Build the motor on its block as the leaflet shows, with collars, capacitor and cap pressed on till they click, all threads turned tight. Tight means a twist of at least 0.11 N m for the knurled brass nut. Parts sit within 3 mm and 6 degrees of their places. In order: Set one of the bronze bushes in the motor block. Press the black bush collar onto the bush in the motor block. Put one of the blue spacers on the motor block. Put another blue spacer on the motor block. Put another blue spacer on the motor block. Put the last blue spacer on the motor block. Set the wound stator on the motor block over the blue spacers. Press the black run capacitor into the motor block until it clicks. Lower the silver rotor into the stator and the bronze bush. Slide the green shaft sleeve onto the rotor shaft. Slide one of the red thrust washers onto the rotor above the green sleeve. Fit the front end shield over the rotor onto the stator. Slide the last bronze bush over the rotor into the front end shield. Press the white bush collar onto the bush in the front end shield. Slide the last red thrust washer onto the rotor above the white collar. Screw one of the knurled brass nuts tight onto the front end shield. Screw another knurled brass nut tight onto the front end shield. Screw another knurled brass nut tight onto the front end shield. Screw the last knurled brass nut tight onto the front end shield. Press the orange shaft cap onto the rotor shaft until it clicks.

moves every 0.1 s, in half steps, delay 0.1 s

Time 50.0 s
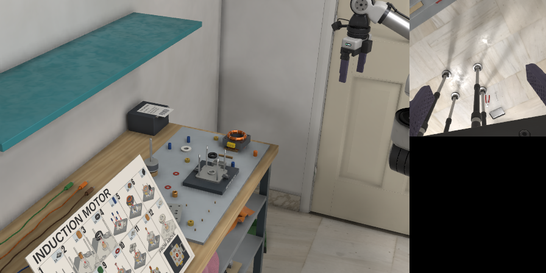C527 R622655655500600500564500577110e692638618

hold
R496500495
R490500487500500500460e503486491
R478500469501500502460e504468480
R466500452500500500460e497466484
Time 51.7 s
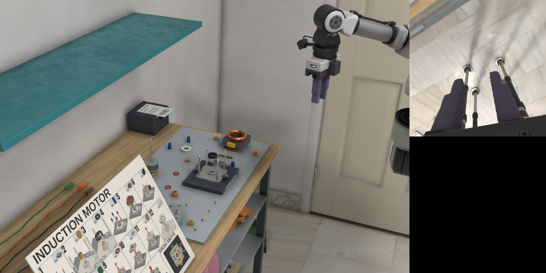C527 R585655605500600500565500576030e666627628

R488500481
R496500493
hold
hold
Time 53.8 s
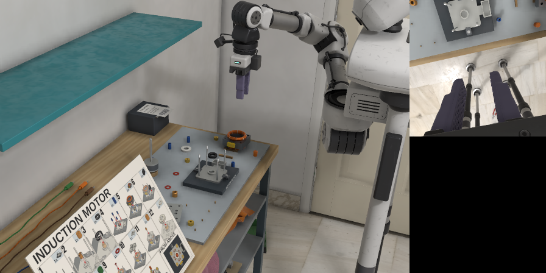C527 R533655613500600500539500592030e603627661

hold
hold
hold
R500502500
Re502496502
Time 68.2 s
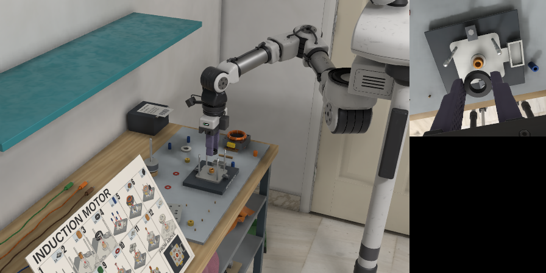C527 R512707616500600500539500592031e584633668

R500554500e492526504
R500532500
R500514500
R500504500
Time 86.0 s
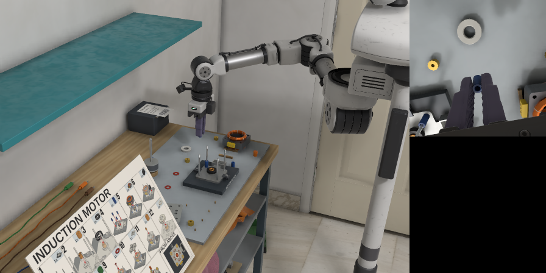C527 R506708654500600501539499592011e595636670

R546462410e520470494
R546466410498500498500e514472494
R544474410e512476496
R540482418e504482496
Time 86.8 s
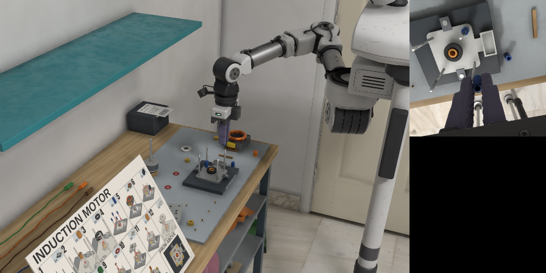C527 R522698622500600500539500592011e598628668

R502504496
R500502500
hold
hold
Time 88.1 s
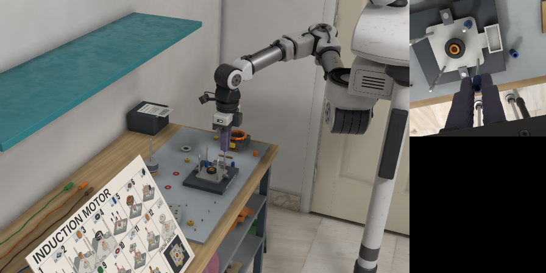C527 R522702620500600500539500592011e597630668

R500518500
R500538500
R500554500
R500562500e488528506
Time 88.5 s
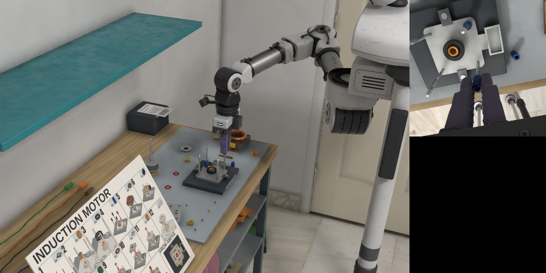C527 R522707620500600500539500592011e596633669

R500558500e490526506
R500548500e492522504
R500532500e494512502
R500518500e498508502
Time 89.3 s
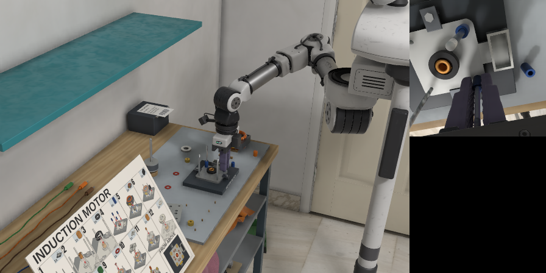C527 R522720620500600500539500592011e594638670

hold
hold
R500494500
R500476500
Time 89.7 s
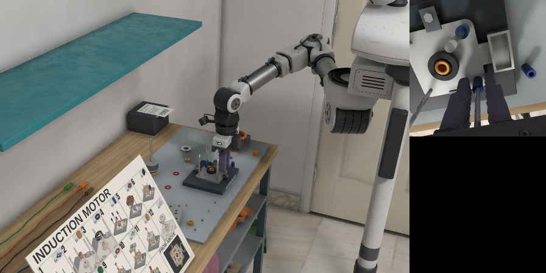C527 R522720620500600500539500592018e594639670

R500458500
R500442500
R500434500e514464494
R500434500e512462492
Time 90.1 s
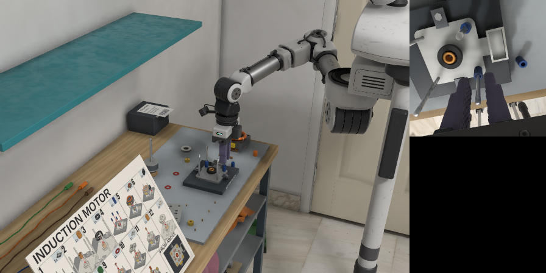C527 R522709620500600500539500592018e596633669

R500440500500500500508e510470492
R494456502500496500500e504484496
R484470506500490500500e494492498
R470484510500482498500e478500500
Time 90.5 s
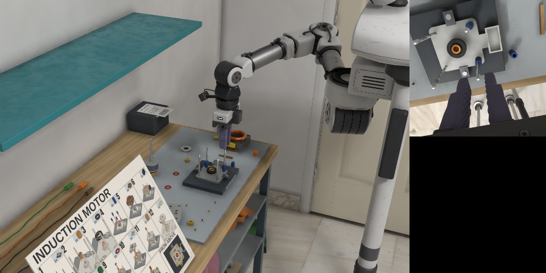C527 R521699621500600500536500593026e597629668

R456494514500474500500e464506498
R444504516500468500500e456514500
R436508518500464500500e448518498
R434514520500462500500e448522498
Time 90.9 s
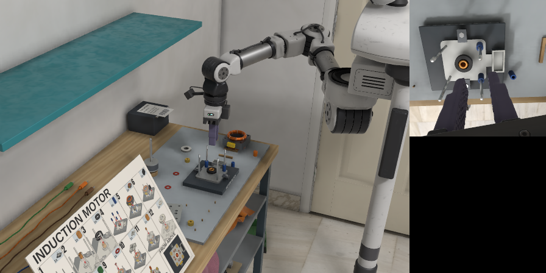C527 R509699624500600500514500599026e588631668

R432516520500462502500e450524496
R432518520500462502500e450524494
R434522520502462502500e450522492
R434524520502462502500
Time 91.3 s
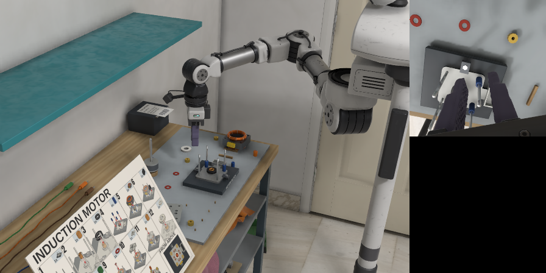C527 R495703629500600500486500599026e577636667

R434524520500462500500
R434526520500462500500
R434526520502462502500e452520484
R434526520502462502500e448518480
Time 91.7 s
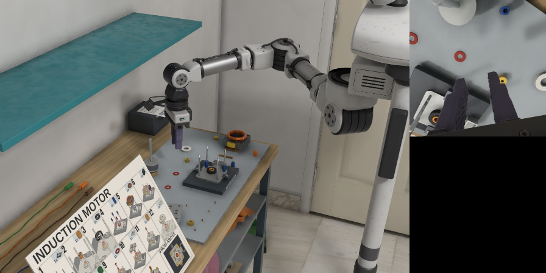C527 R481708633500600500459500591026e566642664

R434526520500462502500e452522480
R440528518500466502500
R448528516500472502500
R464526510502480500500
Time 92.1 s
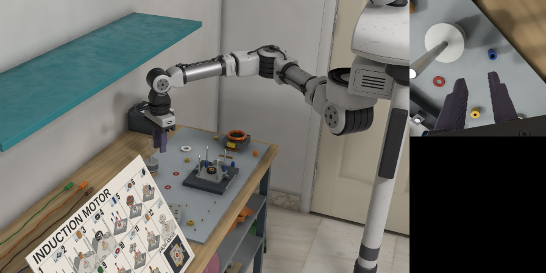C527 R469714637500600499438501578026e556647659

R478524506502486500500
R490518504
R496510502
hold
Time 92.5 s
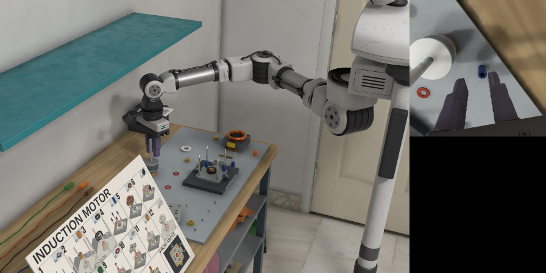C527 R466718638500600500433500574026e553650658

hold
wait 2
R498508504
R494516508
R494528506
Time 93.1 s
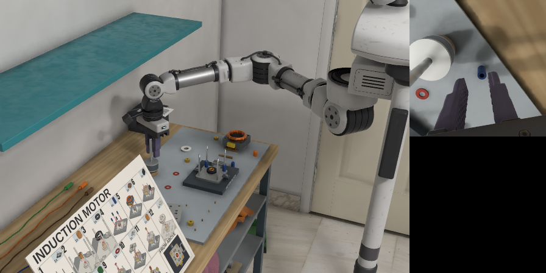C527 R465719638500600500433500574026e553651658

R498532502e496514498
R500528500e502508500
R500518500
hold
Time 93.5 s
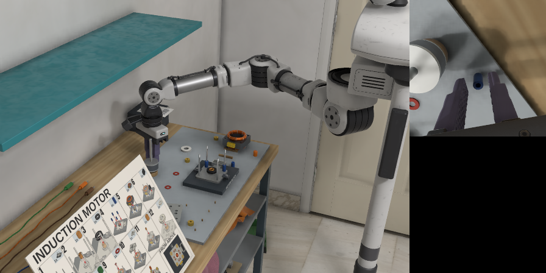C527 R465725639500600500433500574026e552653657

R500502500
R500500500500500500483
hold
hold
hold
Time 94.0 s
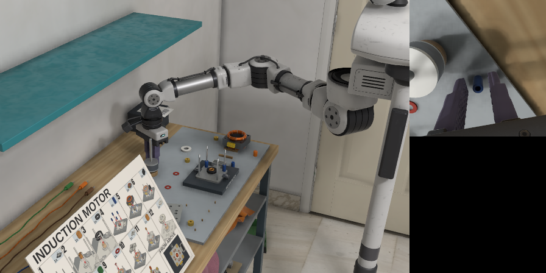C527 R465726639500600500433500574019e552653657

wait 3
R500500500500500500497
hold
hold
R500482500
R502462500
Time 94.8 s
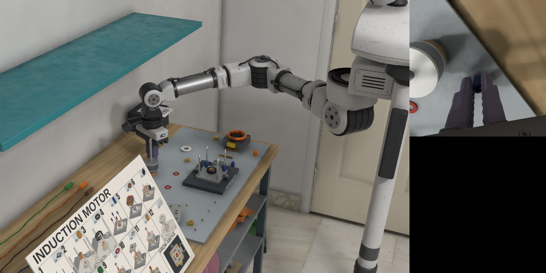C527 R465724639500600500433500574010e552653657

R508448496500506502500
R516444490500514500500e516468508
R532446478498528500500e524462512
R548450466498540500500e534462516
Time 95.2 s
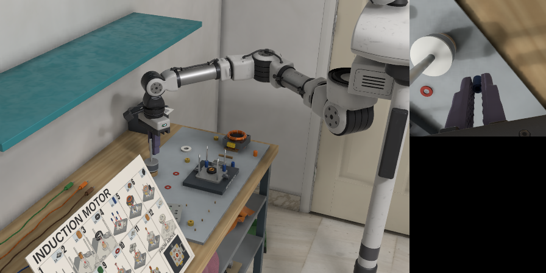C527 R468713636499600500441500581010e555646659

R562454458500552498500e542464518
R568456454500558498500e542464516
R570462450498562498500e546464516
R572468450498562498500e542464512
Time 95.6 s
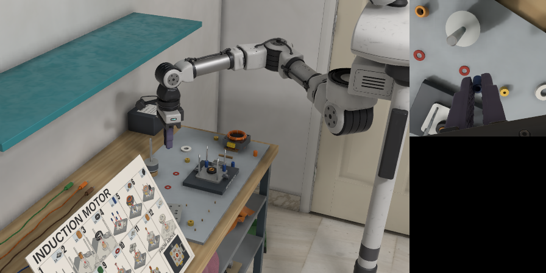C527 R482704627499600500478500598010e565638663

R572472450498562498500
R572476452500560498500
R566484456500556498500
R556492460498548500500e524474500
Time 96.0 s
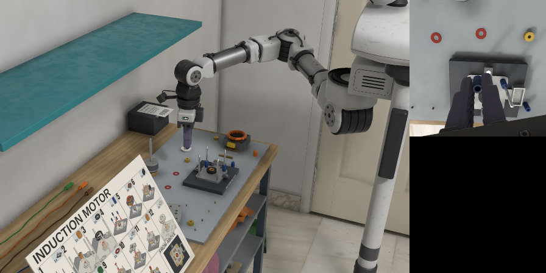C527 R497699617500600501522499598010e573632664

R538498472498534500500
R524500484498522498500
R510502492
R502504496
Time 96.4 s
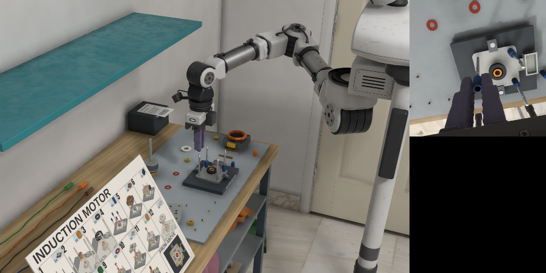C527 R502698612500600500539500592010e575629665

hold
R500502500
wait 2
R500502502
R500504502
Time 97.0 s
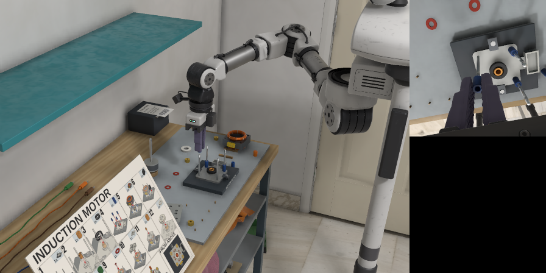C527 R502699612500600500539500592010e575630665

R500508502
R500510500
R500512500
R500512500
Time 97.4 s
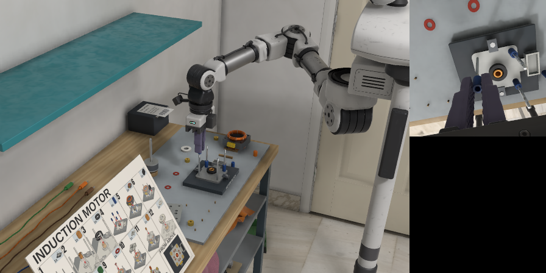C527 R502701613500600500539500592010e575631665

R500508500
R500504500
hold
hold
R500518500
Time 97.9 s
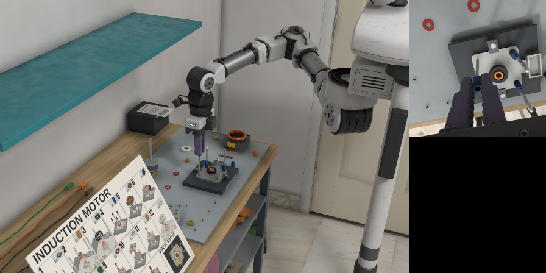C527 R502702613500600500539500592010e575631665

R500536500
R500554500
R498562500e490522502
R500560500e492520502
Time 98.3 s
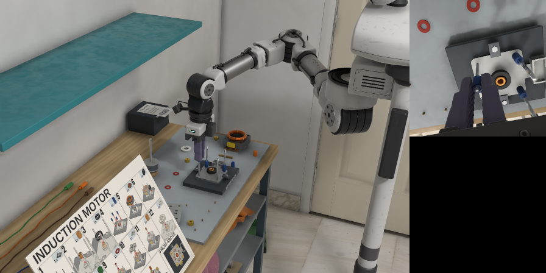C527 R502711613500600500538500592010e573636666

R500548500
R500532500
R500518500
R500506500
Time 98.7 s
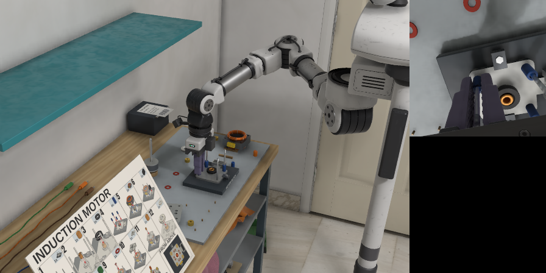C527 R502720613500600500539500592010e572640666

hold
hold
R500502500500500500507
hold
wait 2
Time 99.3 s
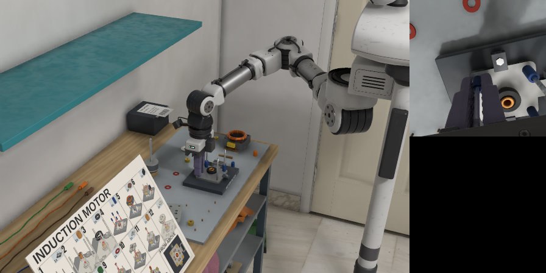C527 R502720613500600500539500592016e572640666

hold
hold
R500490500
R500470500
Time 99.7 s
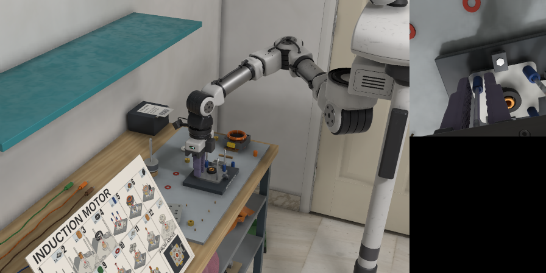C527 R502720613500600500539500592017e572640666

R500450500
R500438500
R500434500e510464496
R500434500e510462494
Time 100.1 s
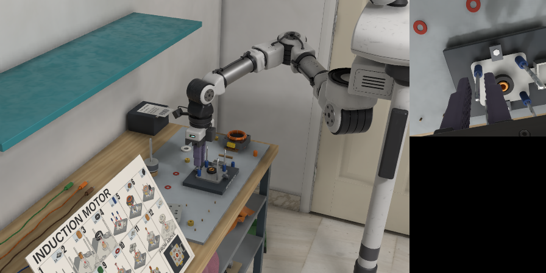C527 R502706613500600500539500592017e574634665

R504440502500496500508e516470498
R508450506500488500500e518480500
R518462514500472500500e526488504
R528474524500452500500e540500510
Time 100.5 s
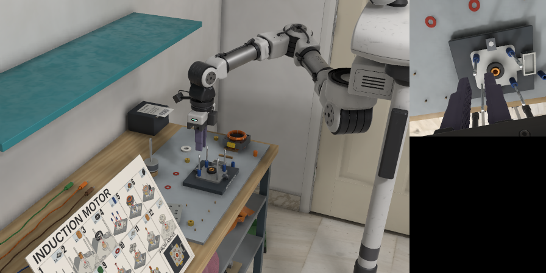C527 R504696614500600500529500596025e578629665

R540482532500436500500e554512516
R548490538500424500500e560520516
R550500542502418500500e566522516
R552510540502414500500e566530514
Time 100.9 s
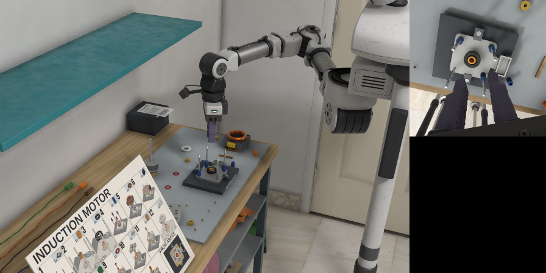C527 R514694622500600500477500597025e591632669

R552522540502414500500e566538512
R550536542500414500500e568544510
R548558540500420500500e564548506
R544584534500428500500e560552504
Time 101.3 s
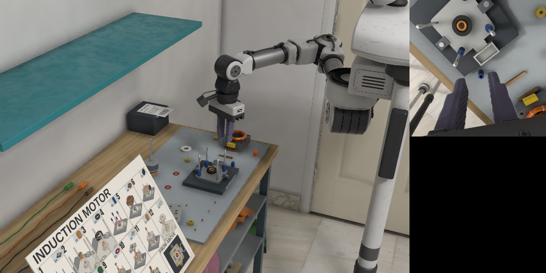C527 R526704631500600500421500561025e605642671

R534588526502442500500e544554502
R522570518502462500500e528538500
R512544510500480500500
R504522504500492500500
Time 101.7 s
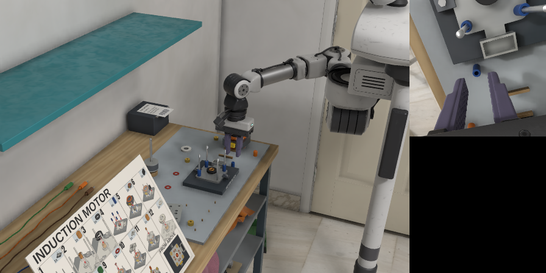C527 R530717634500600500408500540025e612650671

R500508502
hold
hold
hold
R500520498
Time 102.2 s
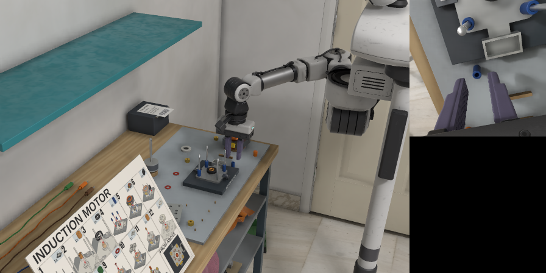C527 R530718635500600500408500539025e612651671

R500540496
R500538496
R498524498
hold
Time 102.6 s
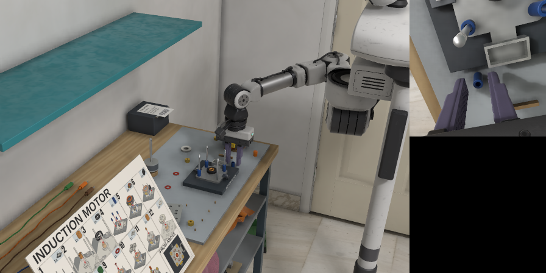C527 R530725634500600500408500539025e612655671

R500504500
R500500500500500500483
hold
hold
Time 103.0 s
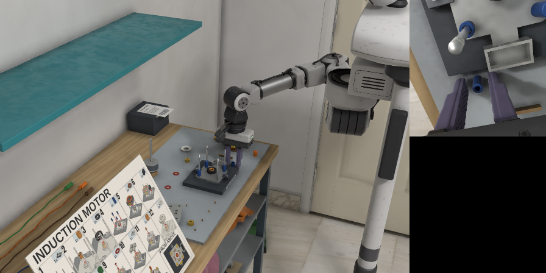C527 R530725634500600500408500539025e611655671

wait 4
R500500500500500500497
hold
hold
R500480500
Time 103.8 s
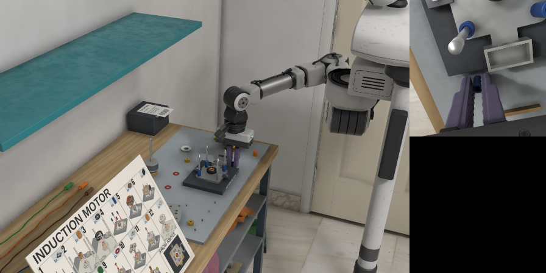C527 R530725634500600500408500539010e611655671

R500460500
R502444500e502468498
R502436500e504458498
R498430494500508500500
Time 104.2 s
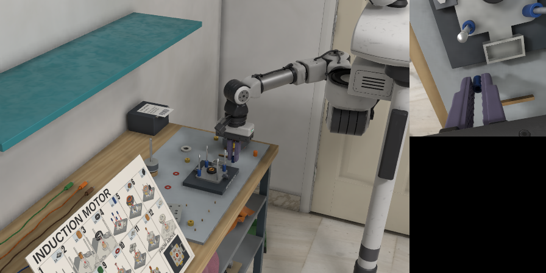C527 R530716634500600500408500539010e612649671

R494428488500520500500
R488432478500538500500
R484442466498556500500
R478458456498570498500e456458498
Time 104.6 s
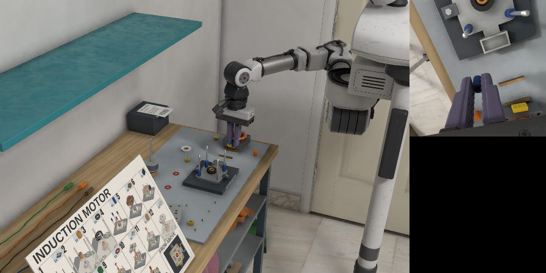C527 R528701631499600500418499557010e608641670

R476472452498580498500e448454494
R474484450500584500500e446458492
R474492448500586500500e444468492
R474500448498586500500e444472490
